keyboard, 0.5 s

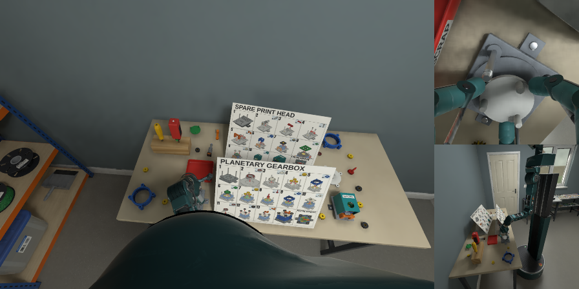R -110 830 290, 2 100 -2, -8 -2 -100, 53, tips 0 -34 152, 30 18 152, -31 18 152. Base. Camera 873, 0 82 57, 100 0 0

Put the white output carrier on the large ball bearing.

> f4 x15
